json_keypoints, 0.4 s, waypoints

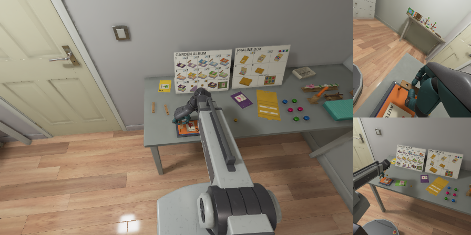R 522 73 71, -10 -2 -99, 4 100 -3, 0, tips 17 35 104, 18 60 105, 7 33 70, -8 29 64, -17 31 56. Base. Camera 25 162 864, 57 -7 -82, -12 -99 0
{"arm": {"points": [534.0, 75.9, 190.2, 521.7, 63.1, 71.1, 522.5, 83.1, 70.5], "thumb": [16.7, 34.8, 104.4], "index": [18.4, 60.1, 105.2], "middle": [7.0, 32.8, 70.4], "ring": [-7.6, 29.2, 63.6], "little": [-17.1, 31.3, 56.3]}, "base": [0.0, 0.0, 0.000]}

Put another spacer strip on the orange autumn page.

{"arm": {"points": [534.6, 80.1, 189.8, 519.9, 68.6, 70.8, 520.2, 88.6, 70.6], "thumb": [18.7, 41.8, 99.4], "index": [20.1, 52.1, 100.5], "middle": [6.9, 32.7, 70.2], "ring": [-8.2, 29.4, 63.4], "little": [-16.3, 31.5, 56.6]}, "base": [-0.1, 0.2, 0.000]}
